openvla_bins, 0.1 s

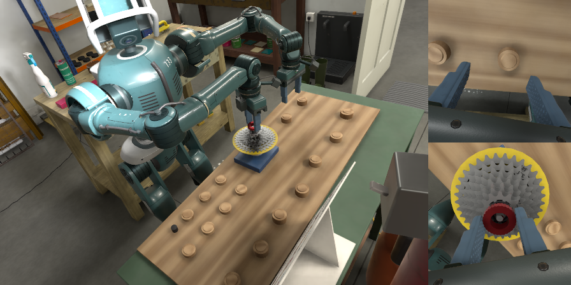R 129 -62 978, 17 74 65, 44 54 -72, 39. L 295 -183 1131, 18 74 64, -72 54 -43, 71. Base. Camera 774, -17 -74 -65

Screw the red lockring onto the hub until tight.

128 129 128 128 128 128 69 128 128 128 128 128 128 165 128 128 128
